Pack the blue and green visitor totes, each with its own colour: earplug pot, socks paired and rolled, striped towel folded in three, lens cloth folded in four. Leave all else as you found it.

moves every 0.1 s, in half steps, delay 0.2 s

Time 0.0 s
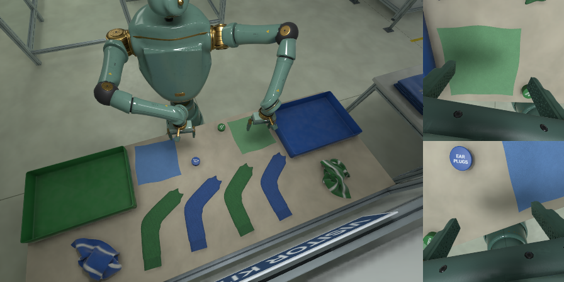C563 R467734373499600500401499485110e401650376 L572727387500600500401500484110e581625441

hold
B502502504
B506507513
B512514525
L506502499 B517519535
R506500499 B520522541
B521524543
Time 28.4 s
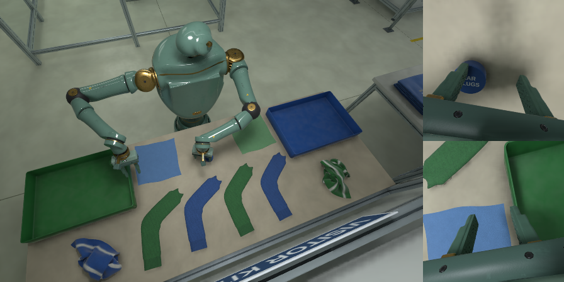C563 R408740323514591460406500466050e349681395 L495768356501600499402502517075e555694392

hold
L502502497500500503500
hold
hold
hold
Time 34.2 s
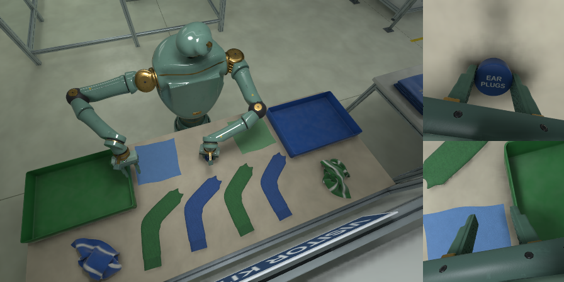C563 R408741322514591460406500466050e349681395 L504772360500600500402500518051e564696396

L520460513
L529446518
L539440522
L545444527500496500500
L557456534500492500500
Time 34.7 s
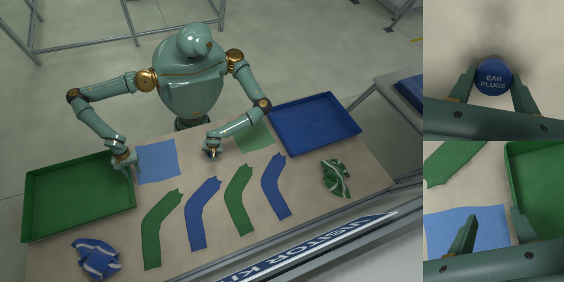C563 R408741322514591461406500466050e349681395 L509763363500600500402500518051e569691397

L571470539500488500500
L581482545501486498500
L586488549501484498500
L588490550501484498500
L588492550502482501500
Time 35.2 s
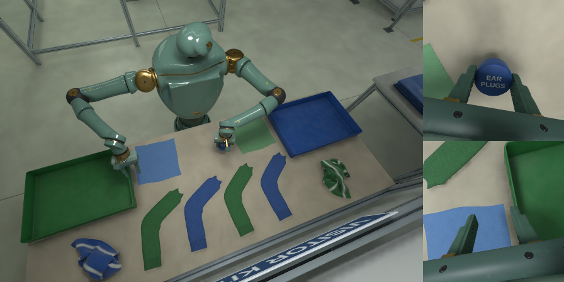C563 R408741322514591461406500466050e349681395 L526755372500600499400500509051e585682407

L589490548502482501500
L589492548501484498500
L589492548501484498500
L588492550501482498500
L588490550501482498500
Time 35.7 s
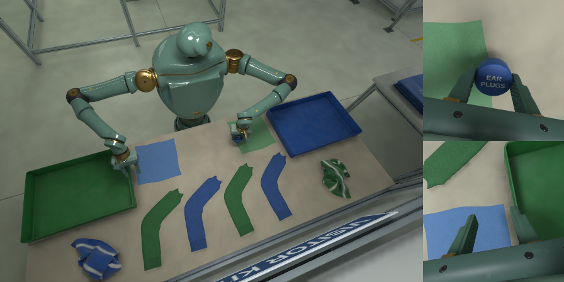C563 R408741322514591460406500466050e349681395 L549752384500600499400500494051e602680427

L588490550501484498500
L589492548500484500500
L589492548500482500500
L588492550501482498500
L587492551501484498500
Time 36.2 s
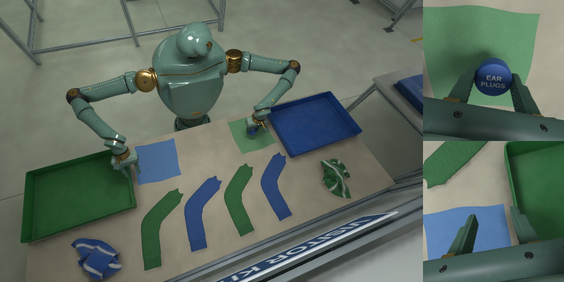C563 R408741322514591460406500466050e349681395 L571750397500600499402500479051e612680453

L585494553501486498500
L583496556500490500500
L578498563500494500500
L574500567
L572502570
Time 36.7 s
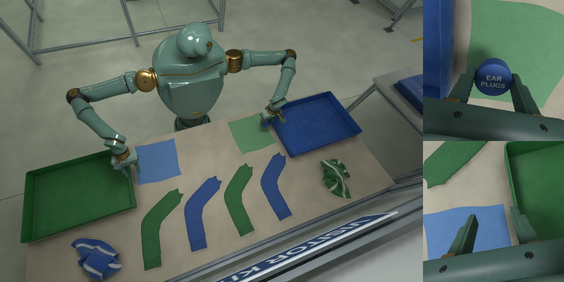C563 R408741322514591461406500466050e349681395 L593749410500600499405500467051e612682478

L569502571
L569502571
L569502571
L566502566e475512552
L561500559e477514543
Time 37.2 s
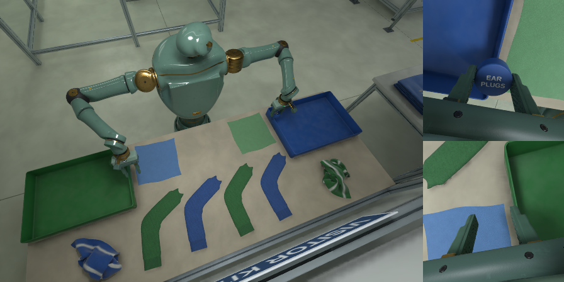C563 R408740322514591460406500466050e349681395 L611749428500600499406500467051e606685499

L546500545e482512529
L530500530
L513500515
L505500504
hold
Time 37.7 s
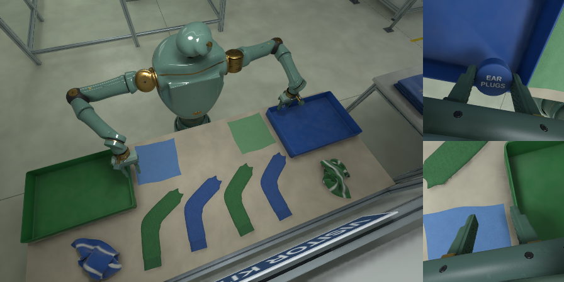C563 R408740322514591460406500466050e349681395 L624749440500600500406500467051e601687509

hold
L500512500
L500528500
L500548500
R500500500 L501560498
L501564498
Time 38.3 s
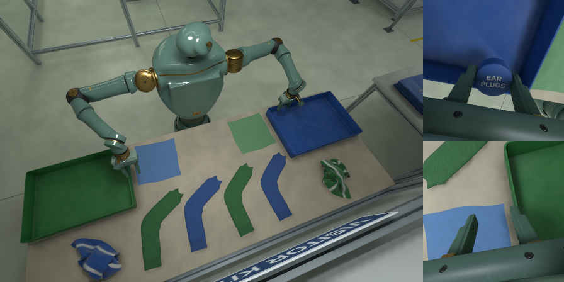C563 R408741322514591460406500466050e349681395 L624752440500600500406500467051e601687509

L501558498
Re500498500 L500544500e505508491
L500532500498498499500
L500522500
L499516502
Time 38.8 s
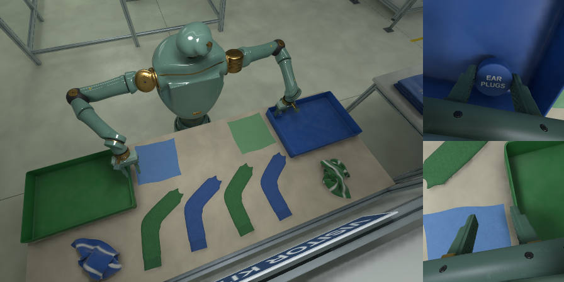C563 R408741322514591460406500466050e349681394 L624767440500600501406500467051e603688505

hold
L500502500
hold
hold
L499498502500500500490
L499498502500500500490
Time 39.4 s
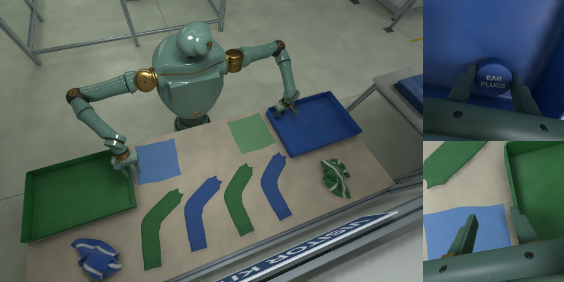C563 R408741322514591460406500466050e349681394 L624771440500600500406500466051e603688504

L500500500500500500490
L500500500
L500500500500500500505
hold
L500498500500500500520
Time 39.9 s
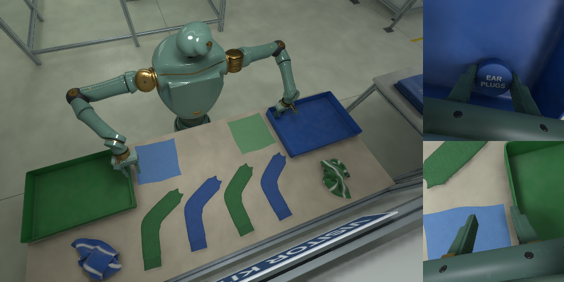C563 R408741322514591460406500466050e349681394 L624771440500600500406500466050e603688504

hold
hold
L499490502
L500476500
L500454500
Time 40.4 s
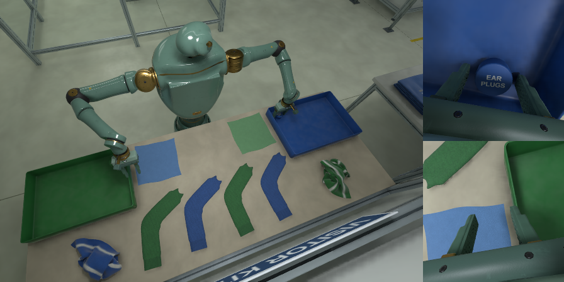C563 R408741322514591460406500466050e349681394 L624771440500600500406500466070e603688504

L501436498
L500426497
L497428490500500500503e496500505
L492440471e507500490
L486454449497500500494
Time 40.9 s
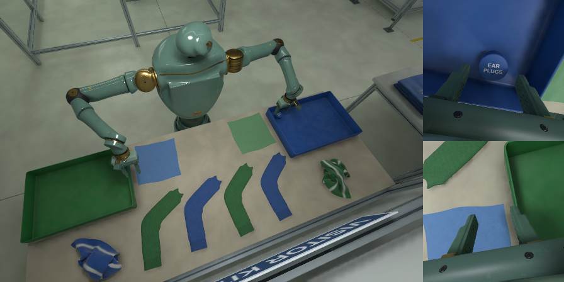C563 R408741322514591460406500466050e349681394 L624758440501600500406501466070e602687507

L480468427494502498500
L476480413494500498497
L473484406492500497500
L472486405492500497497
L473484406491500498500
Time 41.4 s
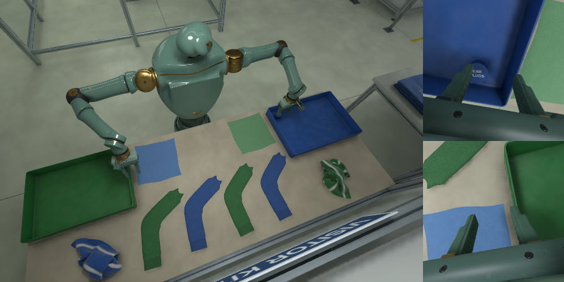C563 R408741322514591460406500466050e349681394 L620747425502600496406501466061e606685499

L473484406491500498496
L475484408491500498500
L473486406492500497497
L475486408492500497500e507482422
L476486413492500497500e502480428
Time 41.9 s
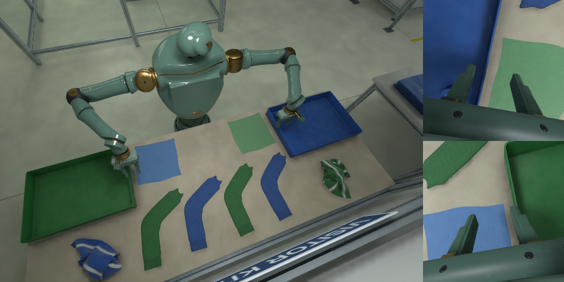C563 R408741322514591460406500466050e349681394 L613744401504599490406500466054e612682479

L481486433492500497500
L487490455494500498500
L494496478
L499498492497500500503
hold
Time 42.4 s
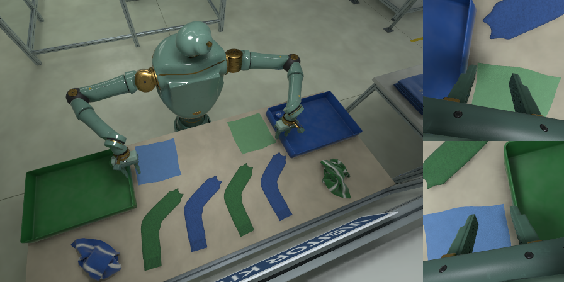C563 R408741322514591461406500466050e349681394 L608741381506599484406501466051e613678462

L500498503500500500496
hold
hold
L500500500
hold
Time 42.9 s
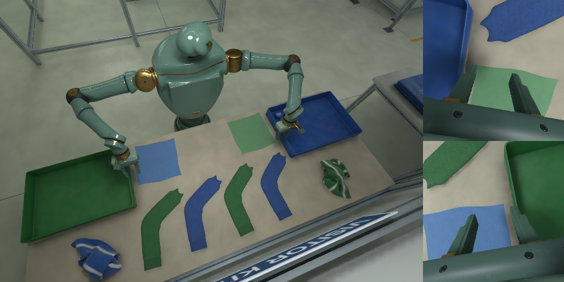C563 R408741322514591461406500466050e349681394 L608741380506598484406500466050e613678461

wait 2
R500512500e501508498 L500510500e503524500
R500530500e501518496 L500528500e504554501
R500548500502500501500e502524494 L502548501e506574499
R500550500e502520494 L503554500e506576499
R499552502e503516492 L500552500e506576499
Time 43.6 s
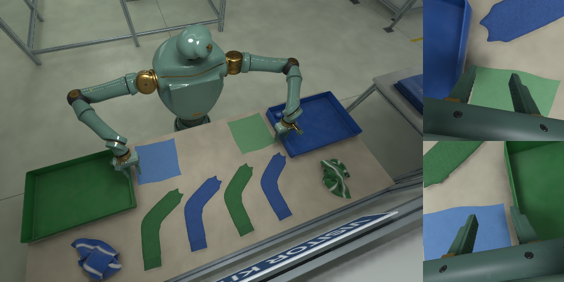C563 R408745322514591461406500466050e349683394 L608745380506598484406500466050e613683461

R500544500e505506494 L499544502e506570499
R499528502e508488496 L500528503e504562501
R500510503498500499500e508476499 Le503540500
hold
L499496502
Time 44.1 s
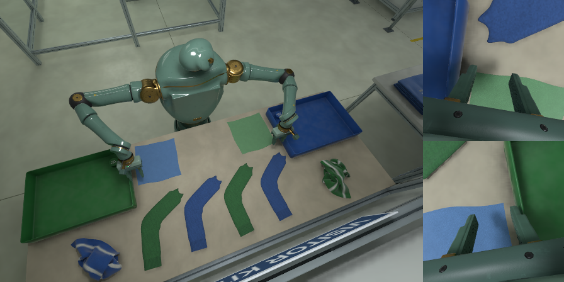C563 R408756322514591461406500466050e351686392 L608756380506598484406500466050e614702461

R499500502
hold
R502500501
R513498500502498501500
R528498499506494502500
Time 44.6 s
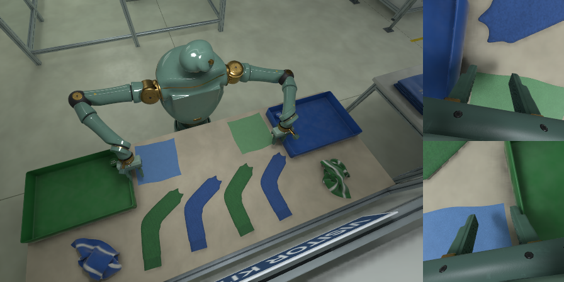C563 R408756322514591460406500466050e351683392 L608756380506598484406500466050e615704461

R547498498510492503500
R560496498512490504500e527672452
R574494496514486505500e557670433
R589490493514482508500
R599490493515482509500
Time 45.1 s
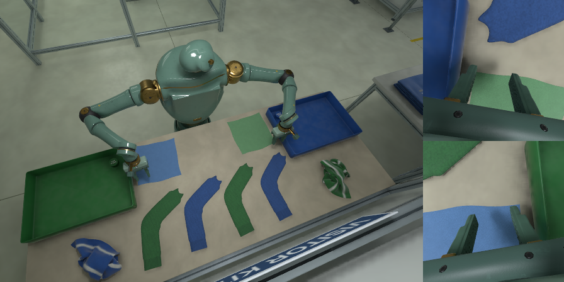C563 R418755322514594468408501460050e353705386 L608756380506598484406500466050e615704461

R600490491515482509500
R597494492513482510500
R595500492511484509500
R596506490510484507500
R596510490508484506500e595514452
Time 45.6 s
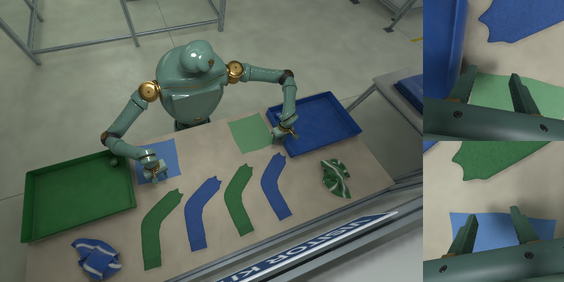C563 R443753319510598483416500446050e376724364 L608756380506598484406500466050e615704461

R594510489506486505500e596514460
R596512490506486505500
R594512489506486505500
R594512489506486505500
R593512491506486505500
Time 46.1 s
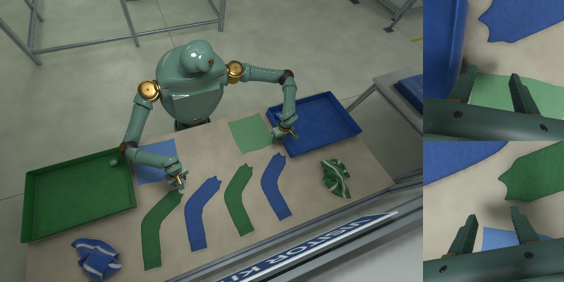C563 R468756317506599492424499435050e401726351 L608756380506598484406500466050e615704461

R593512491506486505500e606502493
R590512491505486504500
R584510489506488502500
R565508492503490502500
R546508495502494501500
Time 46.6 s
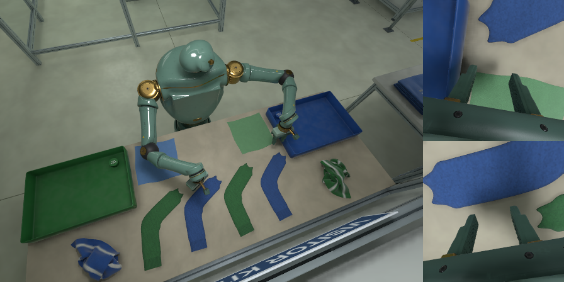C563 R492759314501600498432500426050e428725348 L608756380506598484406500466050e615704461

R524504498500496500500
R508502499
hold
hold
hold
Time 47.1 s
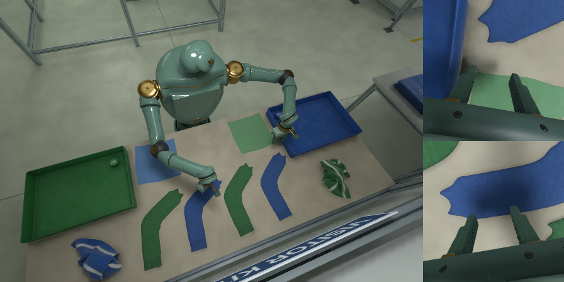C563 R501760313500600500436500423050e441723349 L608756380506598484406500466050e615704461

hold
hold
R499498502
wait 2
R500508497500502500503
R502518494500502500496
R509530492500502500500
R511534489500502500500
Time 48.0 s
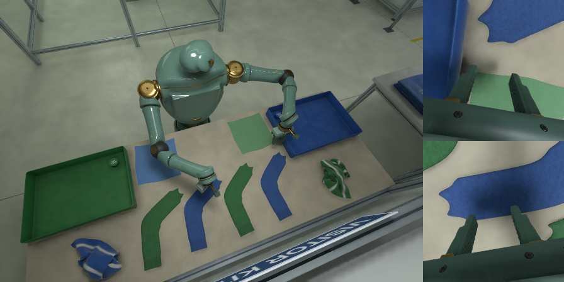C563 R501761312500600500435500424052e441723349 L608756380506598484406500466050e615704461

R510534490500504500500
R506530492
R502524497
R500518500498500499503
R499516502
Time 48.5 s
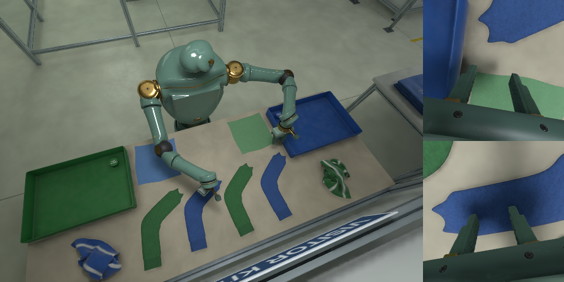C563 R503770310499600501434500425046e445725351 L608756380506598484406500466050e615704461

R500514500500500500496
R500510500
R499506502
R499506502
hold
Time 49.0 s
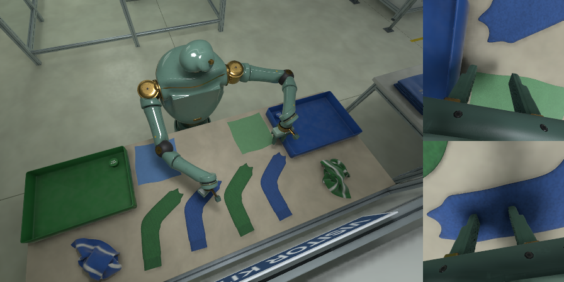C563 R503773309500600500434500425045e446727352 L608756380506598484406500466050e615704461

hold
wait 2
R499506502500500500495
hold
R499506502501500498497
hold
